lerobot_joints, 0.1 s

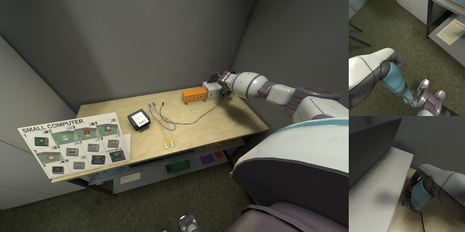R joints 51 69 -48 71 41 -73 122, 631 -824 837, 28 0 -96, -32 -94 -9, 0, tips 26 44 133, 27 69 136, 9 56 78. L joints -36 14 -1 132 -1 -75 77, 138 238 651, -18 -44 -88, -40 -79 47, 119, tips 21 14 152, 30 -130 154, 6 -130 154. Torso joints 524. Base. Head -31 49. Camera 149 -40 1495, 56 -33 -76, -51 -86 0
{"right_j1.pos": 50.7, "right_j2.pos": 69.2, "right_j3.pos": -47.9, "right_j4.pos": 71.1, "right_j5.pos": 40.9, "right_j6.pos": -73.2, "right_j7.pos": 121.8, "right_grip.pos": 0, "right_thumb_x.pos": 26.0, "right_thumb_y.pos": 44.0, "right_thumb_z.pos": 133.3, "right_index_x.pos": 27.2, "right_index_y.pos": 69.4, "right_index_z.pos": 135.7, "right_middle_x.pos": 8.6, "right_middle_y.pos": 56.4, "right_middle_z.pos": 78.4, "left_j1.pos": -35.9, "left_j2.pos": 14.1, "left_j3.pos": -1.4, "left_j4.pos": 131.8, "left_j5.pos": -0.6, "left_j6.pos": -74.6, "left_j7.pos": 77.0, "left_grip.pos": 100, "left_thumb_x.pos": 21.4, "left_thumb_y.pos": 13.5, "left_thumb_z.pos": 151.9, "left_index_x.pos": 29.9, "left_index_y.pos": -129.6, "left_index_z.pos": 153.6, "left_middle_x.pos": 5.8, "left_middle_y.pos": -130.1, "left_middle_z.pos": 154.5, "t1.pos": 523.6, "forward.pos": 0.0, "left.pos": 0.0, "turn_left.pos": 0.0, "pan.pos": -30.7, "tilt.pos": 49.0}

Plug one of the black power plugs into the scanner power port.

{"right_j1.pos": 51.2, "right_j2.pos": 68.6, "right_j3.pos": -47.8, "right_j4.pos": 70.3, "right_j5.pos": 40.6, "right_j6.pos": -73.3, "right_j7.pos": 121.3, "right_grip.pos": 0, "right_thumb_x.pos": 26.3, "right_thumb_y.pos": 49.2, "right_thumb_z.pos": 130.6, "right_index_x.pos": 28.1, "right_index_y.pos": 63.5, "right_index_z.pos": 132.8, "right_middle_x.pos": 8.6, "right_middle_y.pos": 56.4, "right_middle_z.pos": 78.3, "left_j1.pos": -35.9, "left_j2.pos": 14.1, "left_j3.pos": -1.4, "left_j4.pos": 131.8, "left_j5.pos": -0.6, "left_j6.pos": -74.6, "left_j7.pos": 77.0, "left_grip.pos": 100, "left_thumb_x.pos": 21.4, "left_thumb_y.pos": 13.5, "left_thumb_z.pos": 151.9, "left_index_x.pos": 29.9, "left_index_y.pos": -129.5, "left_index_z.pos": 153.6, "left_middle_x.pos": 5.8, "left_middle_y.pos": -130.0, "left_middle_z.pos": 154.5, "t1.pos": 523.6, "forward.pos": 0.1, "left.pos": 0.0, "turn_left.pos": 0.0, "pan.pos": -30.6, "tilt.pos": 49.0}
